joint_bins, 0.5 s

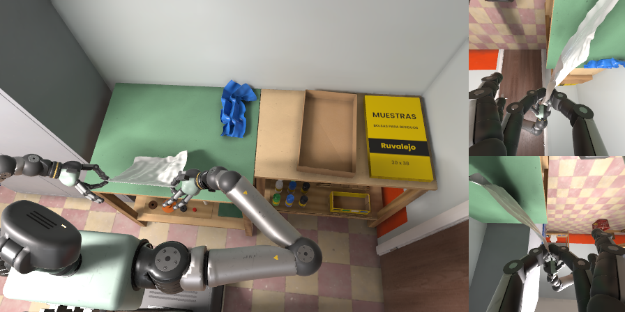R joints 74 85 -74 140 -44 23 -28, 372 -140 1074, 7 78 -62, -99 1 -10, 0, tips 0 -5 146, 23 78 145, 0 9 148, -23 78 145. L joints 71 84 -71 140 -44 22 -27, 371 132 1073, 7 -78 -62, 99 0 11, 0, tips 0 8 146, 23 -77 145, 0 -7 149, -23 -78 145. Torso joints 758. Base. Camera 1 -467 2150, 42 10 -90, 10 -99 -6

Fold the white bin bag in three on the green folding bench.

177 110 141 117 92 175 185 1 128 127 129 128 128 128 128 129 129 128 128 128 172 109 145 116 90 176 187 1 128 130 129 128 128 128 128 126 129 128 129 128 128 128 128 128
